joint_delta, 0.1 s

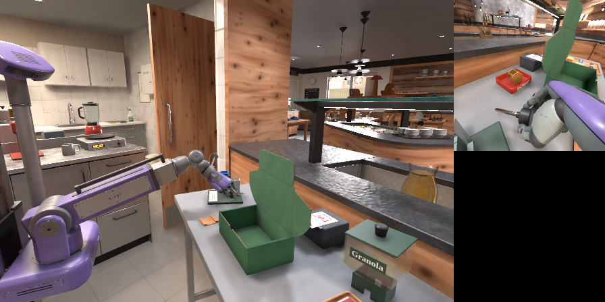R joints -6 105 61 -32 -70 89, 718 -16 73, 50 16 -85, 32 -95 1, 27, tips 14 23 122, 23 65 123, 6 65 123, -8 28 67, -17 30 58. Torso joints 391. Base. Camera 343 -913 482, 35 91 -21, 93 -36 -1

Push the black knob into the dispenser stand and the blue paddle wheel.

R446534480427425607485t503524492i498486497m499489496r500500497l500500500 B500500500
